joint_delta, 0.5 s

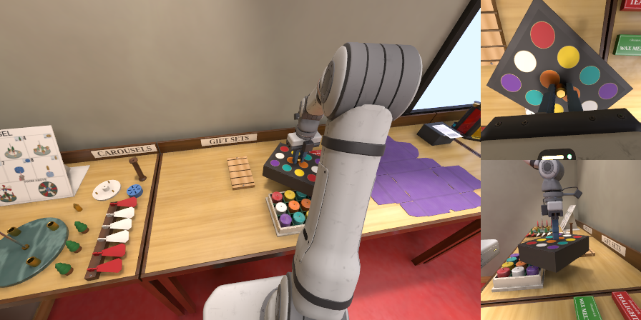R joints 19 24 106 0 51 -25, 538 -166 160, 0 0 -100, 9 -100 0, 19. Torso joints 489. Base. Camera 6 139 705, 71 -10 -69, -14 -99 0

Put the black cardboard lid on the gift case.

R536359726497417094482 B500500500
